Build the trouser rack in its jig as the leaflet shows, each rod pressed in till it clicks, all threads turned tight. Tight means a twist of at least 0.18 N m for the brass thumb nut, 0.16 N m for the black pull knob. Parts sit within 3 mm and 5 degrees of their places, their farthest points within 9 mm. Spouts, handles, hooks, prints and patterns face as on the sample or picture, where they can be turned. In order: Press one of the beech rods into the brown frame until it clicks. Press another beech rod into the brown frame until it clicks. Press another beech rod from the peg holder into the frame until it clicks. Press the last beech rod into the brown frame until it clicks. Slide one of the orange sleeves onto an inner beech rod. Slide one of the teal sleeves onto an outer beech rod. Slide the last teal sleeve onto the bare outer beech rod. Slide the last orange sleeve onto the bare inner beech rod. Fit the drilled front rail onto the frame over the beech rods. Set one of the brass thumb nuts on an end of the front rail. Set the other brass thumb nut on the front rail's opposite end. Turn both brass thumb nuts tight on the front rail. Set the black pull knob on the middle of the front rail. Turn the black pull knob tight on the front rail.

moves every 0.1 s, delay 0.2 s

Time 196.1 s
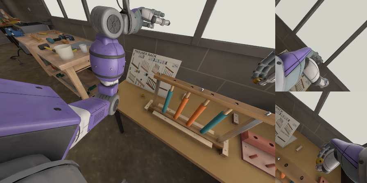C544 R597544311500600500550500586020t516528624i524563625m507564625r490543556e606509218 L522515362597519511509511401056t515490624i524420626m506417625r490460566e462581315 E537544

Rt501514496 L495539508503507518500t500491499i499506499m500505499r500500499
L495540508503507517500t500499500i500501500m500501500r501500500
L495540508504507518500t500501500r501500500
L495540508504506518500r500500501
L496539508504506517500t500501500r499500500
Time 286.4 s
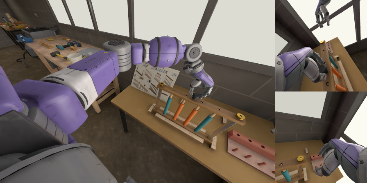C544 R615573283493595529597500523045t515517624i524576625m506576626r490540566e613518190 L574586334500600499408500540027t515475624i524432626m506434626r490458560e481536333 E537544

L499500500500463500500t500502500m500498500
L500500500500459500500t500501500
L500500500500458500500i500499500m500497500r500501505
L501500499500456500500
L501500499500453500500t501500500r500501505
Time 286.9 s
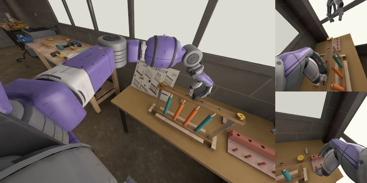C544 R615573283493595529597500523045t515517624i524576625m506576626r490540566e613518190 L574586334499600500400499499034t514478624i524429625m505430626r490457556e476531335 E537544

L501500500500450500500r500501505
L501499500500446499500m501500499r500501505
L501500500500444500500e540498485
L501500500500444500500
L501500500501444501500
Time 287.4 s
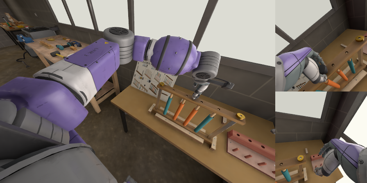C544 R615573283493595529597500523045t515517624i524576625m506576626r490540566e613518190 L574586334500600499443500418035t515478624i524429625m506428625r490460565e488527331 E537544

L500500500500444501500e546506472
L500500499500445501500
L500500499500452501500t500496500i500504500m500504500
L499502498500462501500
Lm500504500
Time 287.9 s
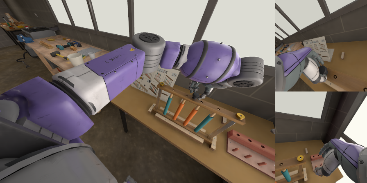C544 R615573283493595529597500523045t515517624i524576625m506576626r490540566e613518190 L575586334500600500536500407035t515478624i524429625m506428625r490460566e511531317 E537544

L500500500500505500500t500499500i499500500m500499500
L500500501500527500500t501493498i499502499m500501499r500500499e480491518
L499500501500543500500t502486496i499506498m500505498r500500497
L499500500500552500500t501484496i499507499m499507498
L498500501500555500500i499506499r500500497e456490529
